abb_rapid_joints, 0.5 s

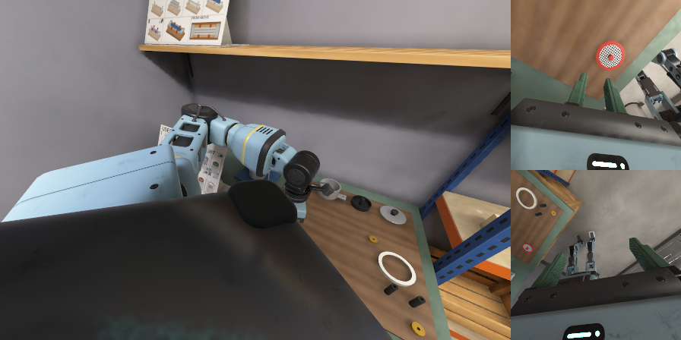R joints 147 43 -101 90 121 -109 49, 432 -259 483, 0 -1 -100, 0 -100 1, 110. L joints 106 74 -104 133 83 -81 25, 326 318 141, 0 0 -100, -57 -82 0, 30. Torso joints 491. Base. Head 64 38. Camera 86 78 598, 34 71 -62, 90 -44 0
T_ROB_R: MoveAbsJ [146.6,42.9,-101.0,89.7,121.2,-108.6,48.7], vmax, fine, tool0;
T_ROB_R: g_MoveTo 110.0;
T_ROB_L: MoveAbsJ [106.0,74.0,-103.8,132.8,82.5,-81.0,24.7], vmax, fine, tool0;
T_ROB_L: g_MoveTo 29.9;
Set_torso [491.5];
Set_base [0.0,0.0,0.0];
Set_head [64.1,38.1];

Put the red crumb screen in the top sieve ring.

T_ROB_R: MoveAbsJ [146.6,43.0,-101.0,89.8,121.2,-108.6,48.7], vmax, fine, tool0;
T_ROB_L: MoveAbsJ [98.8,66.0,-105.9,132.3,75.0,-76.0,33.7], vmax, fine, tool0;
Set_base [0.2,0.0,0.0];
Set_head [64.0,38.1];
